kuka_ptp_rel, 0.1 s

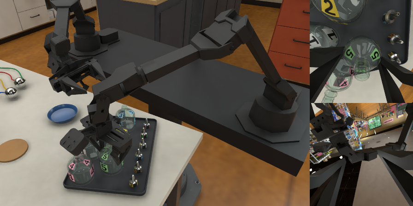R joints 43 42 77 121 53 -126, 444 78 210, 7 100 7, -99 6 10, 66. L joints 32 41 67 0 71 32, 509 186 52, 1 -1 -100, 1 100 -1, 64. Camera 789 572 564, -63 -51 -59, -63 78 0

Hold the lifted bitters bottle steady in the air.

L: PTP_REL {A1 0.00, A2 -0.33, A3 -1.21, A4 0.00, A5 1.82, A6 0.32}
L: GRIP(58.1)
